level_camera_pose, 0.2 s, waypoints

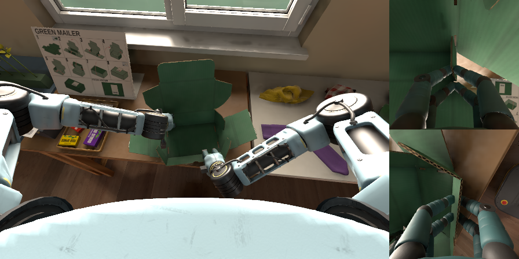R 58 620 198, -12 83 55, 17 56 -81, 0, tips 18 -4 130, 19 9 130, -19 7 131, -19 -6 128. L -126 572 344, -6 82 57, -99 0 -10, 0, tips 19 5 130, 19 -8 131, -19 -4 130, -19 7 130. Base. Head 0 62. Camera 1444, 0 88 47, 100 0 0
R515655299488583555517556419000t500500500i500500500m500500500r500500500 L469643336494582557401500490000t500500500i500500500m500500500r500500500 B500500500 E500500

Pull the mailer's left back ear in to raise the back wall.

R514654302490591540518541411000t500507497i500476484m501482491r501517491 L469644336494583556401500490000t501489495i499524486m500521488r500480489 E499500
